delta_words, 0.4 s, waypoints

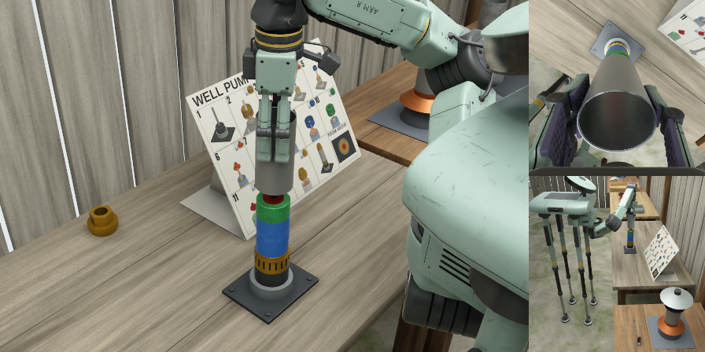R 24 434 747, 0 100 0, 12 0 99, 59. Base. Camera 740, 1 56 83, 100 -2 0

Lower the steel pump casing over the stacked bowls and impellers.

R down 75 ccw 10 close 10 B500500500
